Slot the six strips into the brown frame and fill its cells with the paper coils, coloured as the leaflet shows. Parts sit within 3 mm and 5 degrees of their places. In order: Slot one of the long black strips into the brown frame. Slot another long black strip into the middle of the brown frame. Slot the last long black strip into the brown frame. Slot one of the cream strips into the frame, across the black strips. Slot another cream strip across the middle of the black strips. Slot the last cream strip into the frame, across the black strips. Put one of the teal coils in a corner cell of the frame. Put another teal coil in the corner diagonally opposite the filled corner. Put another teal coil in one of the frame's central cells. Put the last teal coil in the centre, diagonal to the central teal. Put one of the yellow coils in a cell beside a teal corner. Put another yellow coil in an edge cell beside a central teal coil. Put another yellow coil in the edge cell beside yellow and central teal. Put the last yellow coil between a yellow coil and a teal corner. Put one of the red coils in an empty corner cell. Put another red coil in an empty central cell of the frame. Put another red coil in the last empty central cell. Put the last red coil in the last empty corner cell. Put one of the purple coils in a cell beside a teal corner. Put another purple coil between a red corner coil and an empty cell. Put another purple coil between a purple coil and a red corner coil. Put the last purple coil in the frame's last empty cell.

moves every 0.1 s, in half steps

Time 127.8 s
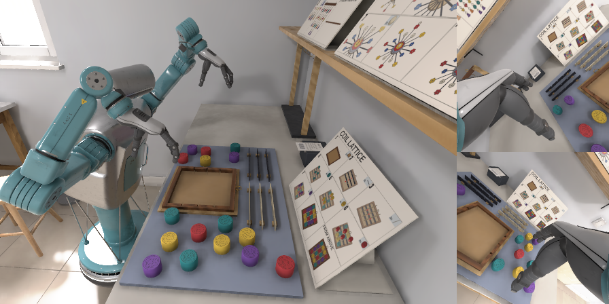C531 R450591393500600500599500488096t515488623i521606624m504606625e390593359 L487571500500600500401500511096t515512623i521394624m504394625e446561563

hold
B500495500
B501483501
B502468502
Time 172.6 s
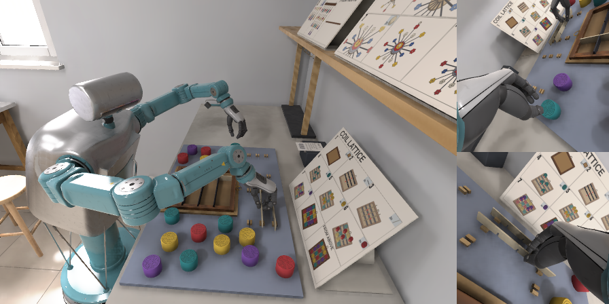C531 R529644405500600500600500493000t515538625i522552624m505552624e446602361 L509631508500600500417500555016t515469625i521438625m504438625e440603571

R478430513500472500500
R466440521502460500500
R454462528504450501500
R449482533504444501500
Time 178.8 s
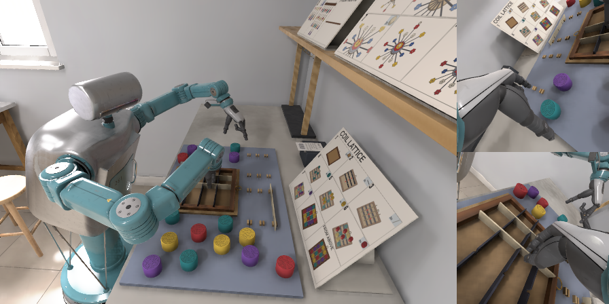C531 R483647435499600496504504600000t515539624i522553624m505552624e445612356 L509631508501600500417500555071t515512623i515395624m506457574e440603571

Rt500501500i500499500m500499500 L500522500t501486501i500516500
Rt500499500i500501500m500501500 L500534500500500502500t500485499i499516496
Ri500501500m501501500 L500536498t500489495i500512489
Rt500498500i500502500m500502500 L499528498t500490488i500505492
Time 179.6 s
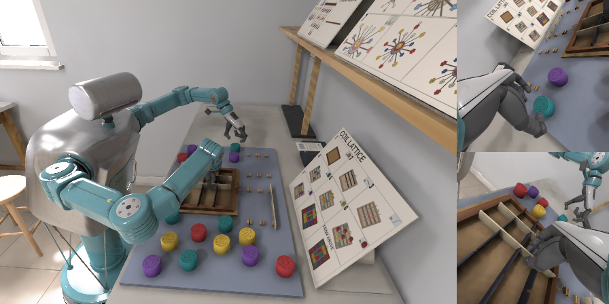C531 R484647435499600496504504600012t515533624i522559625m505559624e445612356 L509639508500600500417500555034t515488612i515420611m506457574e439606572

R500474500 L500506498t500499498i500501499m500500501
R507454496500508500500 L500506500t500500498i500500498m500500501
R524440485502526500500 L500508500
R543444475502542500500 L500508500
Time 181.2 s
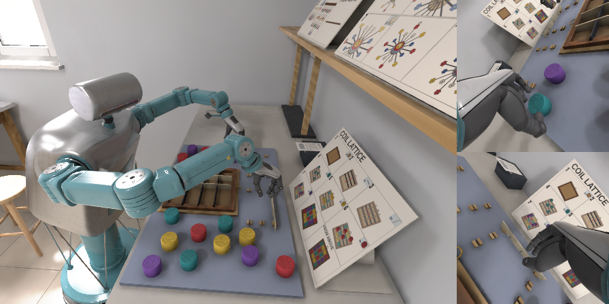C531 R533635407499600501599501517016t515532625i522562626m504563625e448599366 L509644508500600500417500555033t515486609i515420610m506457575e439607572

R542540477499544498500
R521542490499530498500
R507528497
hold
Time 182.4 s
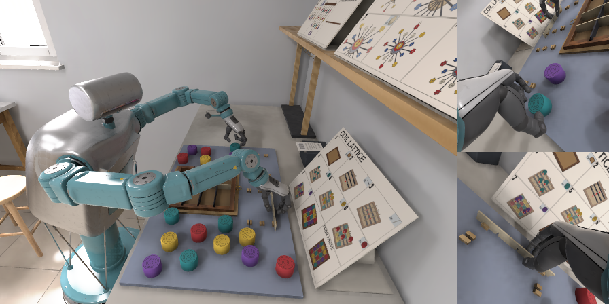C531 R539648404500600500600500493016t515532625i522562626m504563625e450604370 L509644508500600500417500555033t515486609i515420610m506457575e439607572

hold
Rt500504500i500497500m500497500
hold
Rt500505500m500497500
Rt500505499i500497500m500497500
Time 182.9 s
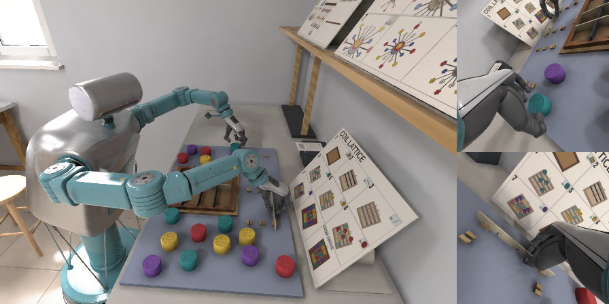C531 R539648404500600500600500493009t515535625i522559626m504560625e450604370 L509644508500600500417500555033t515486609i515420610m506457575e439607572

Rt501506499i500497500m500497500
Ri500497500m500496500
Ri499495499m500496499
Rt500503500m501496499
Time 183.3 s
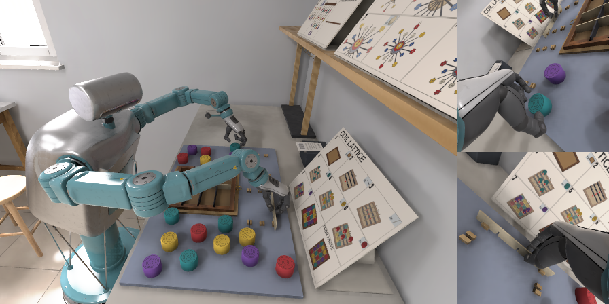C531 R539648404500600500600500493001t516540624i521556626m504556625e450604370 L509644508500600500417500555033t515486609i515420610m506457575e439607572

Rt500505499i499495498m501495498
Rt500507499i500495498m501495498
Rt500508498i500494498m500495498
Rt499507498i500494498m500494497
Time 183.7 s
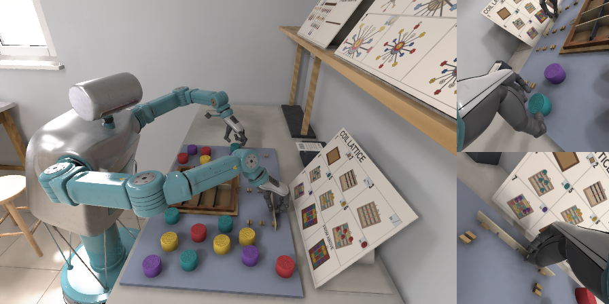C531 R539648404500600500600500493000t516540625i521554625m505554625e450604370 L509644508500600500417500555033t515486609i515420610m506457575e439607572

R500498500t499504498
R500484500t498503498
R498464501500498500500
R489440504500488500500e493466496
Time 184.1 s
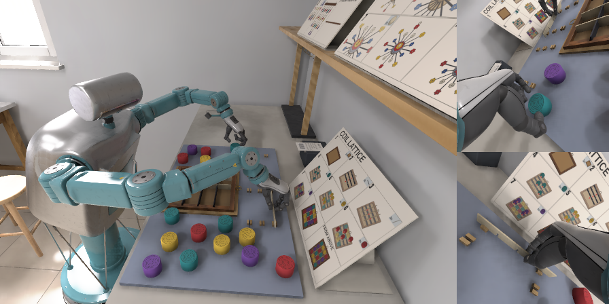C531 R538644404500600500600500493000t515537625i521552624m504552623e450603370 L509644508500600500417500555033t515486609i515420610m506457575e439607572

R476428507500476500500
R458438513500462500500
R444462518500452502500
R436482520500448502500
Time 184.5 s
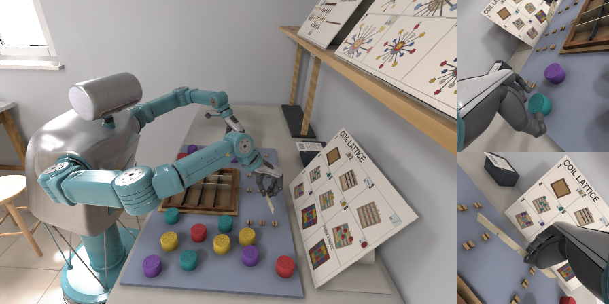C531 R531632406500600500598500519000t515537625i521552624m504551623e446597363 L509644508500600500417500555033t515486609i515420610m506457575e439607572

R431494523501446502500
R429500522501444502500
R429502522501444502500
R429500522500446502500e483510469
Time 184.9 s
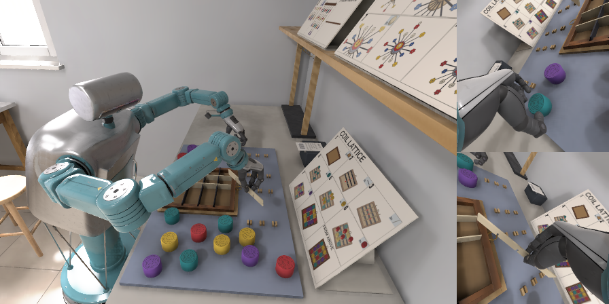C531 R516631411500600500583500555000t515537625i521552624m504551623e441600354 L509644508500600500417500555033t515486609i515420610m506457575e439607572

R429500522500446502500e484510474
R431502523501446502500e490512481
R431504523501444502500
R429502522500444502500
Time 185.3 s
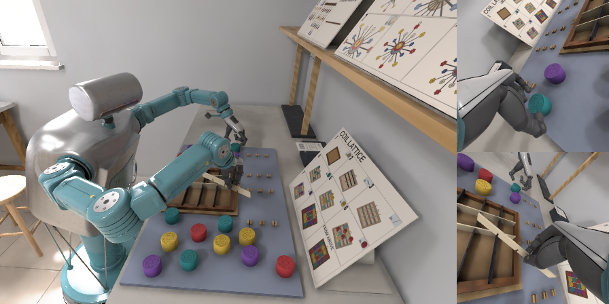C531 R501631415500600500556500583000t515537625i521552624m504551623e439603349 L509644508500600500417500555033t515486609i515420610m506457575e439607572

R429502522500446502500
R431508523500446502500
R435518522499446504500
R451528517499456504500e502516500
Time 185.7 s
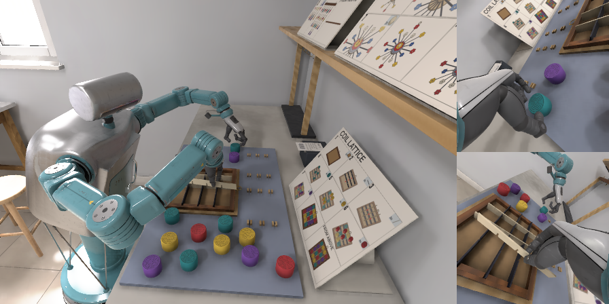C531 R487633420500600499519501598000t515537625i521552624m504551623e438607348 L509644508500600500417500555033t515486609i515420610m506457575e439607572

R469534511501468502500
R485524505502484500500
R496510501500494502500
hold
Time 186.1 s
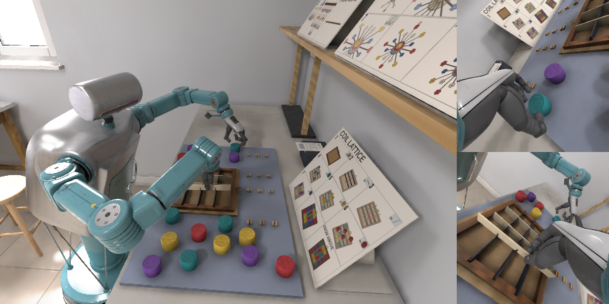C531 R482638421499600499504501600000t515537625i521552624m504551623e439609348 L509644508500600500417500555033t515486609i515420610m506457575e439607572

hold
R501508502491502504500
R503514505484502508500
R503514505488500507500
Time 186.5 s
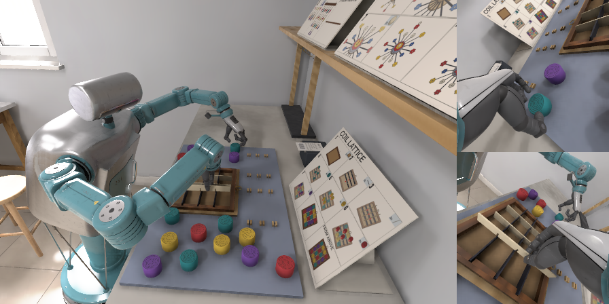C531 R483639422496600493505507600000t515537625i521552624m504551623e441608350 L509644508500600500417500555033t515486609i515420610m506457575e439607572

R501510502
hold
hold
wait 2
R499502498
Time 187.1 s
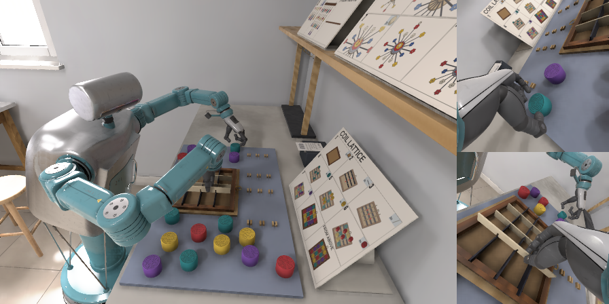C531 R483640422495599491504509599000t515537625i521552624m504551623e441608351 L509644508500600500417500555033t515486609i515420610m506457575e439607572

R499504498500502500500
R500514500
R500526500
R500530500
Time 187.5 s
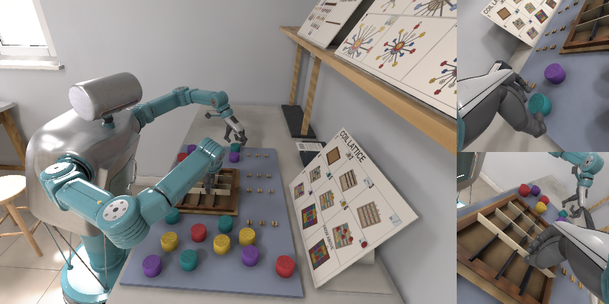C531 R483643422495599491505509599000t515537625i521552624m504551623e441610351 L509644508500600500417500555033t515486609i515420610m506457575e439607572

R500528500
R500518500
hold
hold
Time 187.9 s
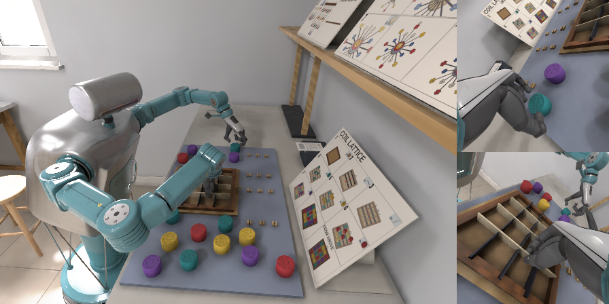C531 R483647422495599491505509599000t514537625i521551624m504551623e441612350 L509644508500600500417500555033t515486609i515420610m506457575e439607572

L502508500
L502516500
L502518500
L500512500
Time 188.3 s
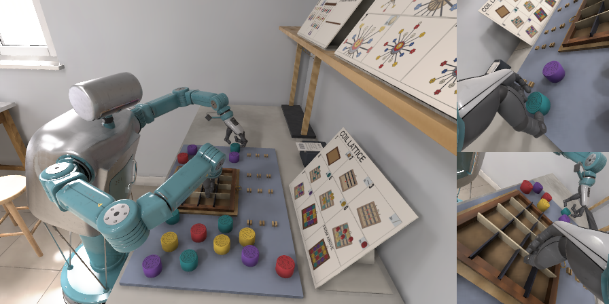C531 R483647422495599491505509599000t514537625i521551624m504551623e441612350 L509647508500600500417500555033t515486609i515420610m506457575e439608572

L500506500
hold
hold
hold
Rt500502499i500501500m500501500 L502500500500502500500t501496497i501505498
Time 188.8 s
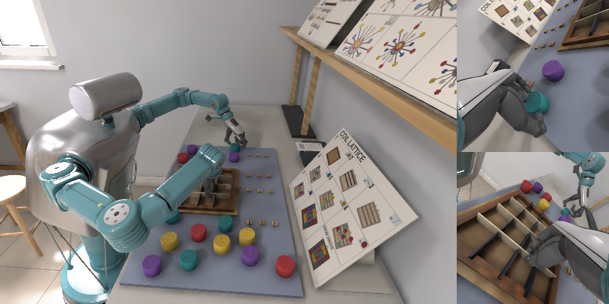C531 R483647422495599491505509599000t515537625i521552624m504551623e441612350 L509647508500600500417500555032t515486609i515421610m506457575e439608572

Rt500501500i500499500m500499500 L502502500500504500500t502490497i502510498
Rt500499500i500501500m500501500 Lt500499500i500502499m500500499
Rt500498500i500501500m500501500 Lt500500499i500501499
Rt500498500i500503500m500503500 Lt500498499i500503499
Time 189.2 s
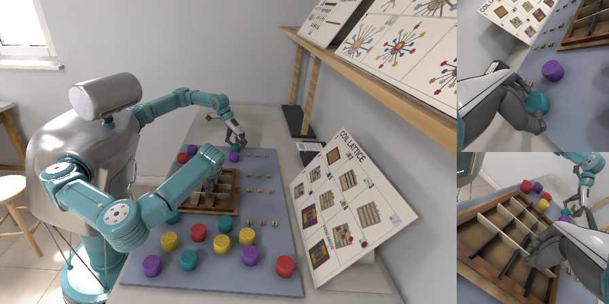C531 R483647422495599491505509599003t515535625i521553625m504553623e441612350 L509647508500600500418500557026t516482607i516425608m506457574e439608572

Rt500497500i500503500m500503500 L500500500t501496498i501505498m500500497
Rt500496500i500507501m500507501 Li501504499
R500498500i500507501 L500496498t500496499m500500497
R500484500m500505501 L499472496i501504499m500500497
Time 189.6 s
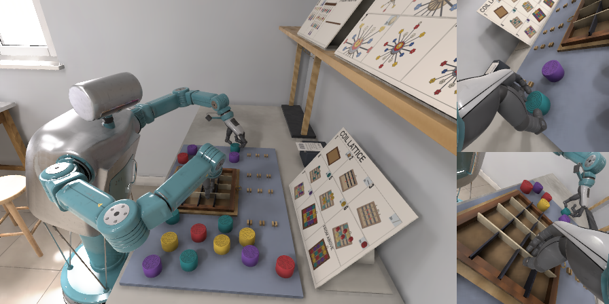C531 R483647422494599491505509599014t514531625i521560625m504560624e441612350 L509647508500600500418500557025t516481607i517426608m506456571e439608572

R498464500500498500500m500503501 L497444487t500495499i500505499m500500497
R495440495500488500500t501500500i500501500 L492434463i500506498m500500497
R487430487502476499500e501466506 L488442438
R465444467505464497500 L482464418t500494499i501507498m500500497
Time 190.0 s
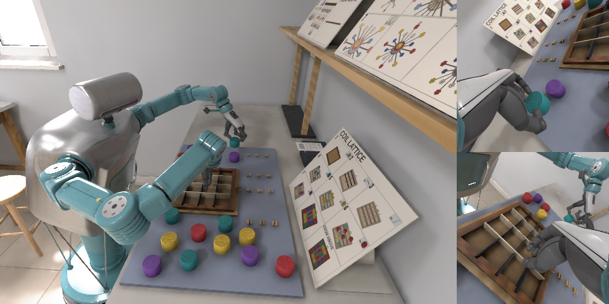C531 R481634420496600492493508599016t515531625i521562625m504562625e441607351 L508634498500600500418500557025t516481607i516426608m506456567e442603568

R443466446507458497500 L478484409e535470455
R432486433506454499500 L480496403m500500497
R428498430506452499500 L480498403
R428502430506452499500 L480500403
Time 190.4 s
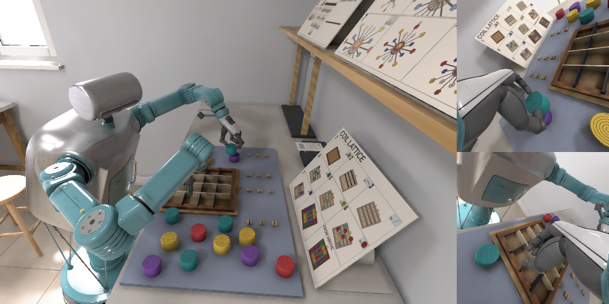C531 R466631406500600497461503592016t515531625i521562625m504562625e434608342 L503633478500600500418500557025t516481607i516426608m506456564e450598558

R430502432506456501500 L480500403m500499499
R441502443505466503500 L480504403500498500500e535482430
R458500459503476503500e471502475 L480508409e529482431
R476502478 L484514426
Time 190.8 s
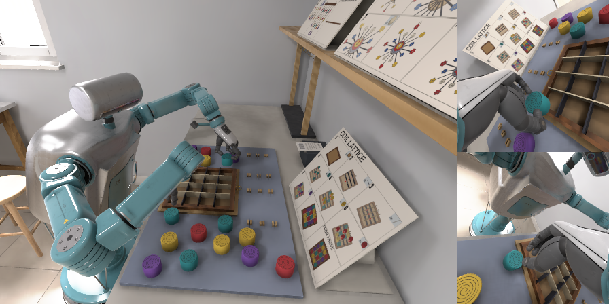C531 R456631395500600500442500581016t515531625i521562625m504562625e426611335 L499634458500600501417499556025t516481607i516426608m506455563e458595544

R491500494 L489520450
L495516476
hold
R500500500 L500500500
hold
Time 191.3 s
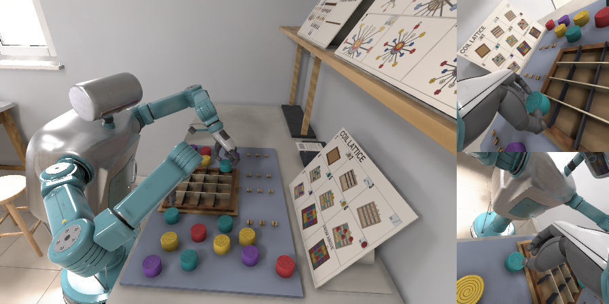C531 R455631395500600500441500581016t515531625i521562625m504562625e425611334 L498637454500600500417500556025t516481607i516426608m506455563e460595538

R500500500500498500500 L500502500498500500500
R500500500 L501508502493500503500
L503516503490500506500
L503526503493500504500
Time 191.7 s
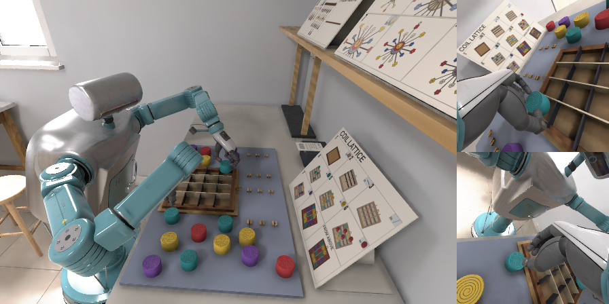C531 R455631395500600500441500581016t515531625i521562625m504562625e425611334 L498638454498600496417500556025t516481607i516426608m506455563e460597540

L502532500
L500532500
L500530500
L500520500
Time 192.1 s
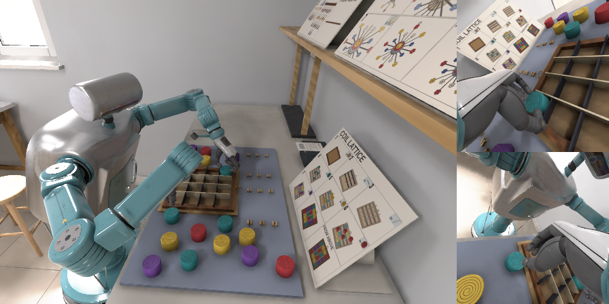C531 R455631395500600500441500581016t515531625i521562625m504562625e425611334 L499645454497600495417500556025t516481607i516426608m506455563e461601541

L500508500
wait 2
Rt500499500i500503501
Rt499490502i499513503m500493494
Rt499475502i497528502m501482476
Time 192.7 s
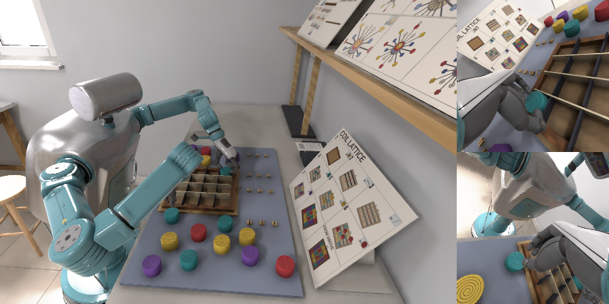C531 R455631395500600500441500581020t515529625i521567627m504560623e425611334 L499646454497600495417500556025t516481607i516426608m506455563e461601541

Rt500464499i495535498m502481459
Rt501468496i495529495m502493463
Rt501480496m501499478
Rm500500492
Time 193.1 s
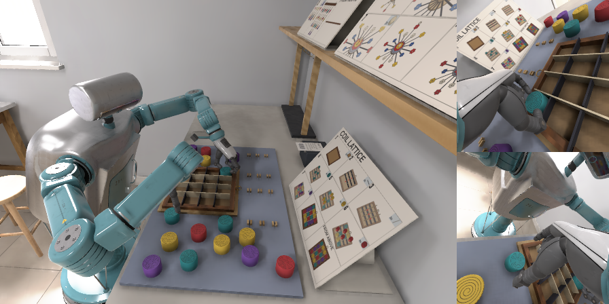C531 R455631395500600500441500581068t515491624i516604624m506543579e425611334 L499646454497600495417500556025t516481607i516426608m506455563e461601541

Rm500500495
hold
hold
R500518500t500510501i500496501 L500500500500502500500t500497499i501504499
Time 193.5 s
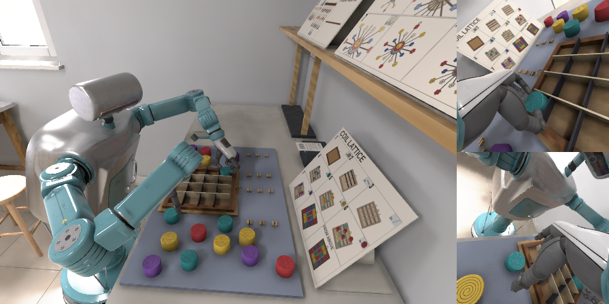C531 R455631395500600500441500581072t515488623i515606624m506543574e425611334 L499646454497600495417500556025t516481607i516426608m506455563e461601541

R500532500500502500500t500515502i500490502 Lt500499500i500501500
R502536500t500515498i500488501 Lt500501500i500499500
R502530500t500512491i500487496 Lt498502500i499498500
R500520500t500512485i500489491 Lt498503501i499497500
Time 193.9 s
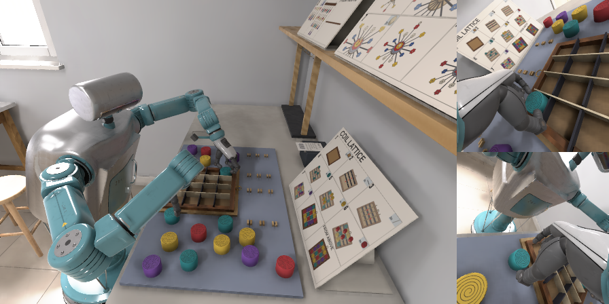C531 R455638395500600500441500581046t515506621i515591624m506543574e424614333 L499646454497600495418500557027t516482607i516425608m506455563e461602541

Rt500506491i500491489 L500496502500502500500t500503502i500497500
R500502500t500503493 L492478508500504500500t500503502i499496502m500501504
Ri500497495 L483458519500506500500m500500506e488478518
R500504500t500504497i500499501m500500499 L465462537502510499500t500501500m500500506e476476542
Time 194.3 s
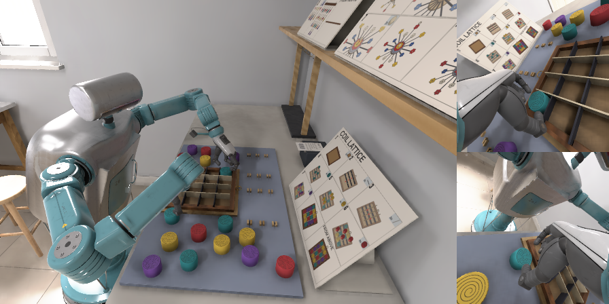C531 R455639395500600500441500581034t516513610i515581613m506543574e424615333 L497641456497600495419500559032t515486609i515421609m506456567e459600543

R500504500t500500499i500499497m499500500 L448476556502516499500m500500506
R500506500m500500501 L437490565502518499500m500501505
R500506500m500500501 L437498567504518499500
R500508500 L437506565504518499500m500500502
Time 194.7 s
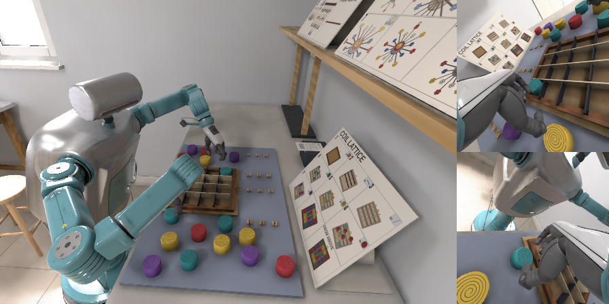C531 R455640395500600500441500581033t516514609i515580610m506543575e424615333 L485638468499600498427501568032t515486609i515420610m506457573e451599557

R500508500 L441514560504518499500
R500510500 L457526543502514499500
R500510500 L476532525502508500500
R500512500 L489524512
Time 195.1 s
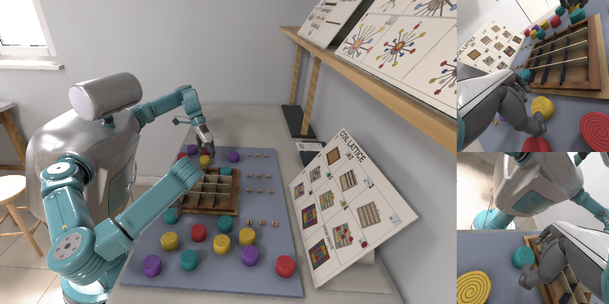C531 R455642395500600500442500581033t516514609i515580610m506543575e424616333 L476643478500600499434501575032t515486609i515420610m506457574e444603567

R500512500 L497510503502502500500
hold
hold
hold
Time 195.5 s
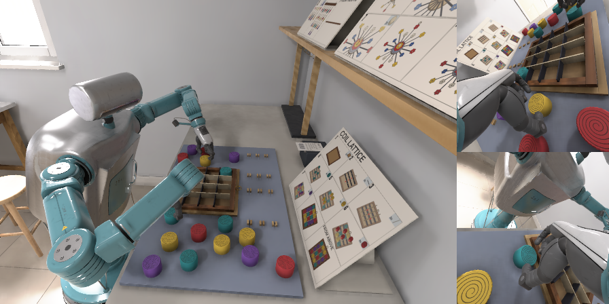C531 R455644395500600500441500581033t516514609i515580610m506543575e423617333 L475644478500600500434500575032t515486609i515420610m506456574e443604568

hold
hold
Re497488497
Re495472497
Re493464496
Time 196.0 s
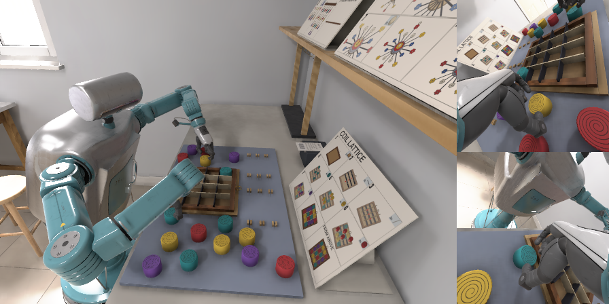C531 R455644395500600500441500581033t516514609i515580610m506543575e423614332 L475644478500600500434500575032t515486609i515420610m506456574e443604568

Re491462496
Re489462495
Re490462498
hold
